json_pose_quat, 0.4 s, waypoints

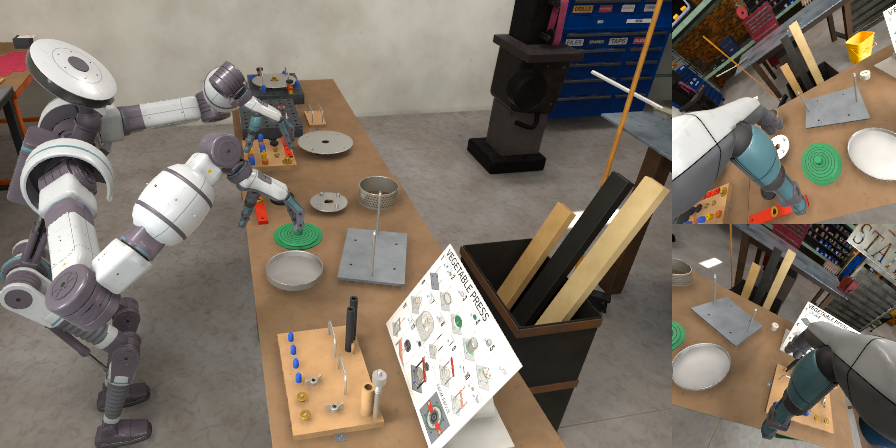R 582 -509 326, -3 5 -100, 97 -23 -4, 119, tips 21 -14 152, 30 130 154, 6 130 155. L 669 -88 350, 0 0 -100, -100 0 0, 119, tips 22 14 152, 30 -130 154, 6 -130 154. Base. Camera 354 -1709 1107, 27 80 -54, 95 -31 3
{"right": {"position": [0.582, -0.509, 0.326], "rotation": [0.030, -0.786, -0.618, -0.006], "gripper": 0.119, "thumb": [0.021, -0.014, 0.152], "index": [0.030, 0.130, 0.154], "middle": [0.006, 0.130, 0.155]}, "left": {"position": [0.669, -0.088, 0.350], "rotation": [0.000, 0.708, -0.706, -0.002], "gripper": 0.119, "thumb": [0.022, 0.014, 0.152], "index": [0.030, -0.130, 0.154], "middle": [0.006, -0.130, 0.154]}, "base": [0.000, 0.000, 0.000]}

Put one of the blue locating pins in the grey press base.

{"right": {"position": [0.602, -0.536, 0.327], "rotation": [0.000, -0.833, -0.553, 0.005]}}
